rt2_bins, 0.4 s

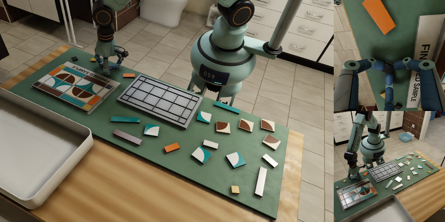R 344 -397 864, 0 0 -100, 82 -57 0, 22, tips 0 -19 131, 17 9 131, -17 9 131. Base. Camera 1032 128 1516, -65 -23 -72, -42 90 9

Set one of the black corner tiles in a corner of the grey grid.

0 128 131 144 128 128 129 241 128 128 128 128 128 128 128 128 128 128 128 128
